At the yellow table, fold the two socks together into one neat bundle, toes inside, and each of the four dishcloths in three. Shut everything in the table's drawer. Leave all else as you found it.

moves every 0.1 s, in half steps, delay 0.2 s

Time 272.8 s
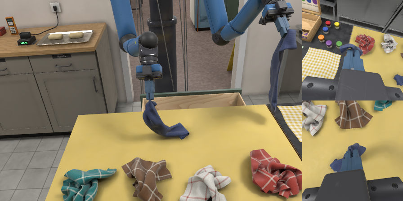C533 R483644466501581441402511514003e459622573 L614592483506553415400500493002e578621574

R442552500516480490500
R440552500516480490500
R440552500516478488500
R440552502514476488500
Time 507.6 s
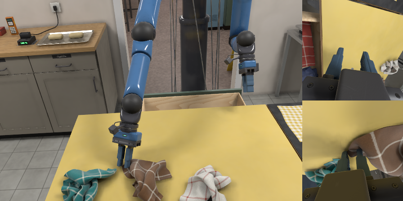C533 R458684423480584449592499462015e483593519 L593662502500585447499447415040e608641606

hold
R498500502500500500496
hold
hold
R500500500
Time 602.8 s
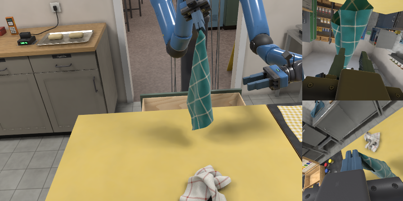C533 R533575465506550413412543518002e519621543 L574628462402517492508500400033e617624544

hold
hold
hold
hold
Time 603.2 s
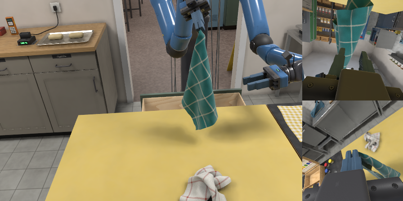C533 R533575465506550413412543518002e519621543 L574628462402517492508500400033e617624544

hold
hold
hold
hold
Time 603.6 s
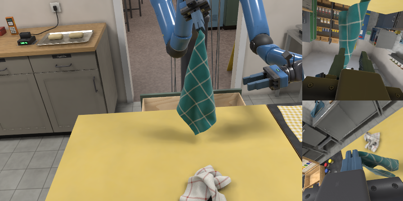C533 R533575465506550413412543518002e519621543 L574628462402517492508500400033e617624544

hold
hold
hold
hold
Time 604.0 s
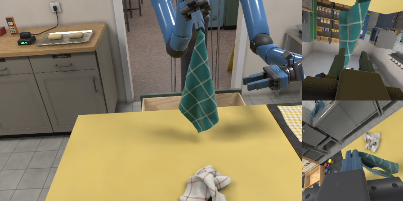C533 R533575465506550413412543518002e519621543 L574628462402517492508500400033e617624544

hold
hold
hold
hold
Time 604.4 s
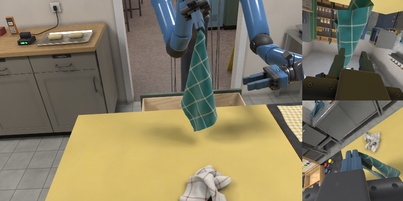C533 R533575465506550413412543518002e519621543 L574628462402517492508500400033e617624544

hold
hold
hold
hold
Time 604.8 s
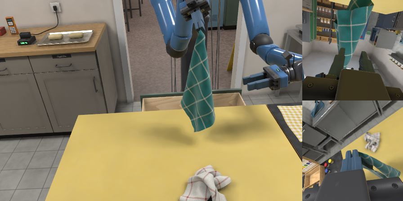C533 R533575465506550413412543518002e519621543 L574628462402517492508500400033e617624544

hold
hold
hold
hold
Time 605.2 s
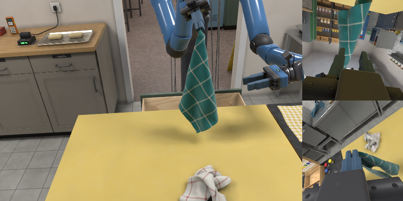C533 R533575465506550413412543518002e519621543 L574628462402517492508500400033e617624544

hold
hold
hold
hold
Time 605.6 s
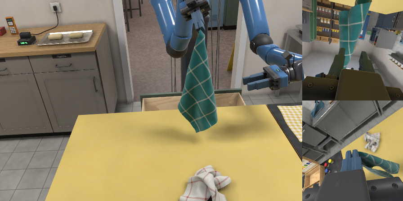C533 R533575465506550413412543518002e519621543 L574628462402517492508500400033e617624544

hold
hold
hold
hold
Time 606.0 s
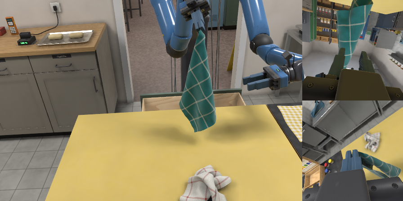C533 R533575465506550413412543518002e519621543 L574628462402517492508500400033e617624544

hold
hold
hold
hold
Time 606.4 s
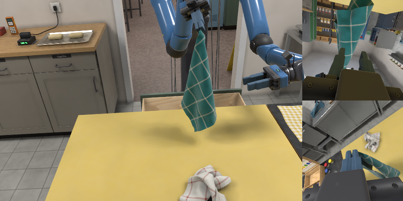C533 R533575465506550413412543518002e519621543 L574628462402517492508500400033e617624544

hold
hold
hold
hold
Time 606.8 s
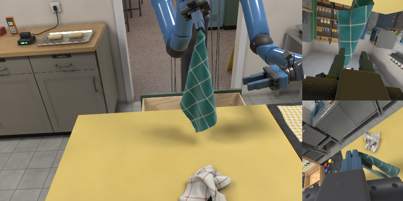C533 R533575465506550413412543518002e519621543 L574628462402517492508500400033e617624544

hold
hold
hold
hold
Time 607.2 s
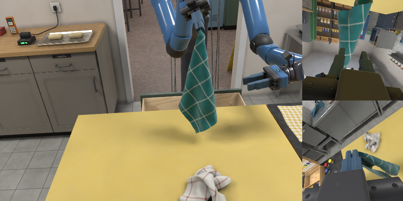C533 R533575465506550413412543518002e519621543 L574628462402517492508500400033e617624544

hold
hold
hold
hold
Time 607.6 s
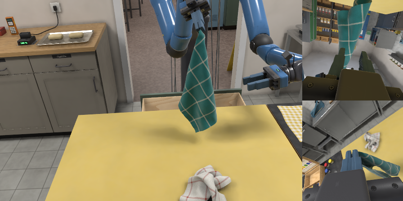C533 R533575465506550413412543518002e519621543 L574628462402517492508500400033e617624544

hold
R500498500498494504500 L500506502500498498500
R500498500496490512500 L498514502
R500496502494486518500 L498520504502496498500
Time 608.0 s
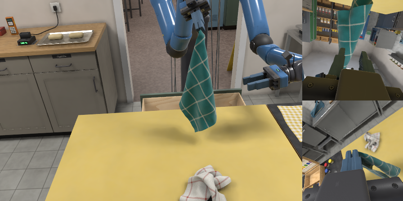C533 R533575465507550413411543517002e519621543 L574628462402517492508500400033e617624544

R500494502492482520500 L498524506502494498500
R500494500492480522500 L498526506500494498500
R500496500492480522500 L496526506500496496500
R500496500492480522500 L496526506500496496500
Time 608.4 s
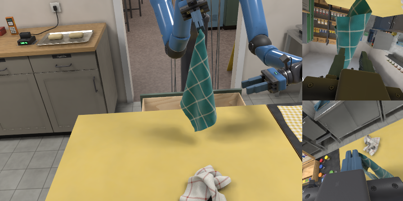C533 R533574465511546412404528503002e517622544 L574633463403519488512500401033e616627548

R500496500490480522500 L498528506500494498500
R500496502490480522500 L498528504500494498500
R500494502492480524500 L498526506500496496500
R500494500492480524500 L496526506502496496500
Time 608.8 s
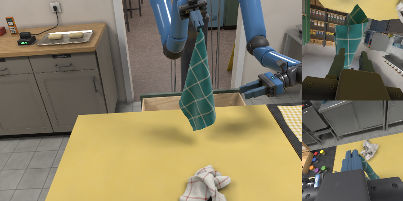C533 R533574465517543411402511486002e514623545 L573640464403521485516500401033e615629551

R500496500492480522500 L496526506502494498500
R500496500492480522500 L498528506500494498500
R500496502492480522500 L498528506500496496500
R500496502492480522500 L498526504500496496500
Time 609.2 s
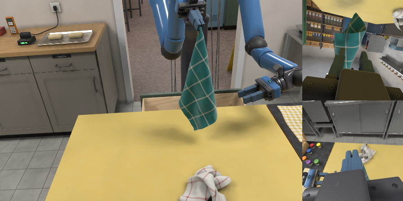C533 R533573465523541412405492471002e512623545 L573646465405523481520500402033e614631555

R500496500492480522500 L498526506500494496500
R500494500492480522500 L496526506
R498494500492480522500 L496524504500496498500
R500496500494484518500 L498520504502496498500
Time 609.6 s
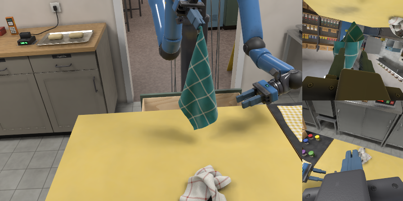C533 R533572465530541414413474458002e510623544 L572652466406526478523500403033e613632557

R500498500496490512500 L500514504502496498500
R500500502496494506500 L500506502
R500500502498498502500
hold
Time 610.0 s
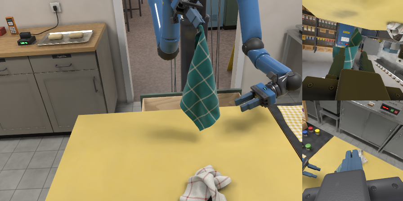C533 R533571465533541415420464452002e509622543 L572655467407527476525501403033e613633559

hold
hold
hold
L500500500
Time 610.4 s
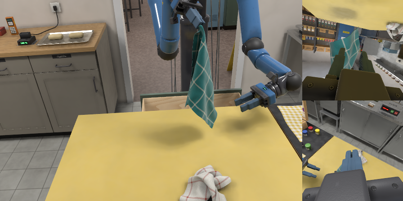C533 R533572465533540415420464452002e508623543 L572655467407527476525501403033e613633559

hold
hold
hold
hold
